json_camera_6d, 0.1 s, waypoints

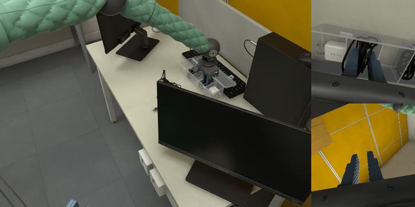R -117 168 412, 40 -69 60, -92 -33 23, 17. L 256 -105 1355, 6 69 72, -45 -62 64, 18. Camera 951, -5 -69 -72
{"right": {"position": [-0.117, 0.168, 0.412], "rotation": [-0.042, 0.641, 0.766, -0.916, -0.330, 0.226], "gripper": 0.017}, "left": {"position": [0.256, -0.105, 1.355], "rotation": [-0.889, 0.362, -0.279, -0.454, -0.625, 0.635], "gripper": 0.018}}

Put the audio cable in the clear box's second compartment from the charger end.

{"right": {"position": [-0.117, 0.168, 0.411], "rotation": [-0.048, 0.647, 0.761, -0.920, -0.325, 0.219], "gripper": 0.017}, "left": {"position": [0.254, -0.109, 1.351], "rotation": [-0.890, 0.358, -0.283, -0.454, -0.625, 0.635], "gripper": 0.018}}
